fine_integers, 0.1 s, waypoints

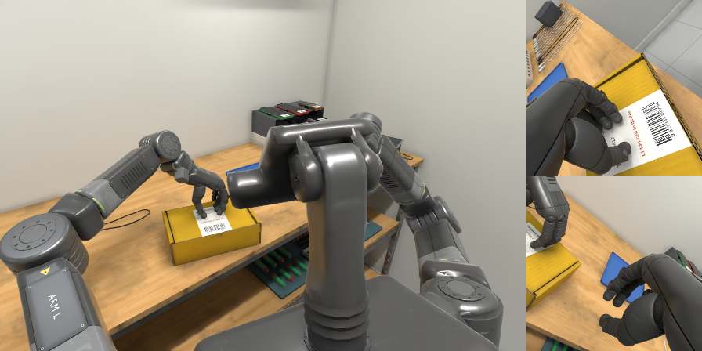R 517 -197 1003, 25 7 -97, 93 25 26, 16, tips 15 31 124, 23 62 125, 6 62 125, -10 40 66, -21 39 59. L 602 2 903, 0 0 -100, -8 100 0, 25, tips 16 -27 124, 21 -67 125, 4 -66 125, -12 -68 122, -27 -70 109. Base. Camera -82 164 1384, 80 -36 -47, -40 -92 3
51712,-19655,100341,18010,23553,3086,1583,1500,3139,12434,2347,6220,12519,641,6224,12534,-1003,3992,6599,-2129,3867,5926,60173,217,90350,1230,-31358,15,2505,1609,-2660,12416,2072,-6694,12518,351,-6635,12471,-1211,-6826,12194,-2721,-6976,10934,0,0,0

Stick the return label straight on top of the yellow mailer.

51805,-19697,100307,18013,23556,3085,1592,1515,3140,12438,2336,6141,12514,636,6181,12537,-1011,3994,6601,-2101,3859,5919,61797,289,90030,1413,-31342,-26,2630,1486,-2603,12427,2070,-6701,12491,361,-6931,12571,-1214,-6785,12196,-2726,-6960,10932,-20,45,3
